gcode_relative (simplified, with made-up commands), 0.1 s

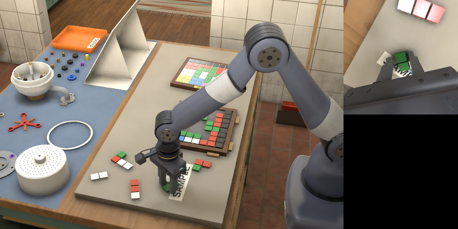R 525 115 45, 1 0 -100, 82 -57 0, 37. Base. Camera 276 1036 1035, 20 -77 -61, -97 -25 0

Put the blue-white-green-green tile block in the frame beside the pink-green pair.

G91 G1 X0.2 Y0.1 Z-1.3
